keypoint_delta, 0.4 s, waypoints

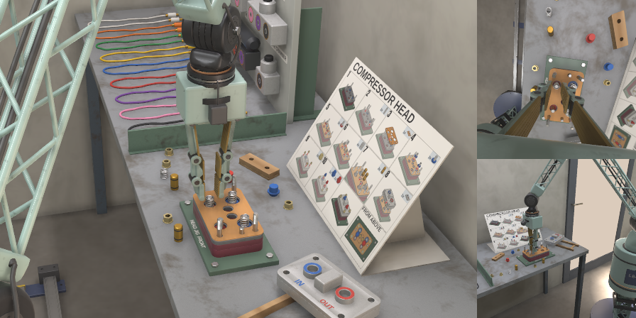R -36 833 1322, 0 100 0, 96 0 29, 26. Base. Camera 930, 1 50 86, 100 -3 0

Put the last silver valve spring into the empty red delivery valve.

R481451533489499496510499503 B500500500
